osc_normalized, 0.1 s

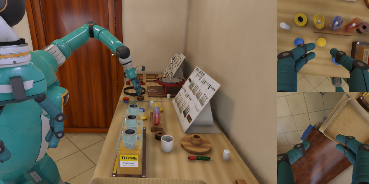R 301 -431 337, 1 0 -100, 78 63 1, 58, tips 0 -38 145, 12 37 146, -12 37 147. L 479 313 175, 35 1 -94, 4 -100 1, 32, tips 0 25 145, 12 -24 147, -12 -24 147. Base. Camera 505 -723 544, -3 94 -34, 100 3 0

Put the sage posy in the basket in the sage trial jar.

[0.000, 0.000, 0.000, 0.000, 0.000, 0.000, 0.08, 0.000, 0.000, 0.000, 0.000, 0.000, 0.000, 0.000, 0.000, 0.000, 0.005, 0.137, -0.066, -0.003, 0.087, -0.010, 0.50, 0.000, 0.000, 0.000, 0.000, 0.000, 0.000, 0.000, 0.000, 0.000, 0.000, 0.000, 0.000]
